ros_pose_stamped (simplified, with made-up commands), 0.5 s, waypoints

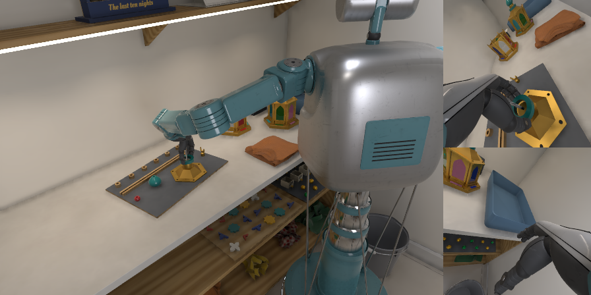R 399 -253 142, 0 0 -100, 100 0 0, 96, tips 15 -12 123, 21 106 124, 4 106 125. L 205 603 81, -6 1 -100, -93 38 6, 51, tips 14 -15 124, 21 -81 125, 4 -80 126. Base. Camera -878 512 733, 87 -4 -50, -8 -100 -6
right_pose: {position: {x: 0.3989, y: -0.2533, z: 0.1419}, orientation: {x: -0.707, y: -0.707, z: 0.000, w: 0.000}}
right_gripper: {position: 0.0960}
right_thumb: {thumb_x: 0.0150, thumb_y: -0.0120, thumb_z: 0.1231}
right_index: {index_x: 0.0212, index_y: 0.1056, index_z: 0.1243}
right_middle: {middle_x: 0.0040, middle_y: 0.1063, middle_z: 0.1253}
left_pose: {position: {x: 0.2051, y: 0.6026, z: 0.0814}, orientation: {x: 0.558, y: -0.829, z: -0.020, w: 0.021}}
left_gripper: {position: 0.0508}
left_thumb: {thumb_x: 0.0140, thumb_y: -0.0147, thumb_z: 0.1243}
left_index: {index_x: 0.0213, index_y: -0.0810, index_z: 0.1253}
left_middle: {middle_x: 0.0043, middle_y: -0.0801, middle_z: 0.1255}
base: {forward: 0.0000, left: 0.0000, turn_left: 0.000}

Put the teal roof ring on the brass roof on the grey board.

right_pose: {position: {x: 0.3991, y: -0.2534, z: 0.1414}, orientation: {x: -0.707, y: -0.707, z: 0.000, w: 0.000}}
left_pose: {position: {x: 0.2057, y: 0.6027, z: 0.0747}, orientation: {x: 0.559, y: -0.829, z: -0.020, w: 0.022}}
left_gripper: {position: 0.0361}
left_thumb: {thumb_x: 0.0159, thumb_y: -0.0247, thumb_z: 0.1233}
left_index: {index_x: 0.0208, index_y: -0.0747, index_z: 0.1249}
left_middle: {middle_x: 0.0038, middle_y: -0.0753, middle_z: 0.1241}
base: {forward: -0.0001, left: 0.0001, turn_left: 0.000}
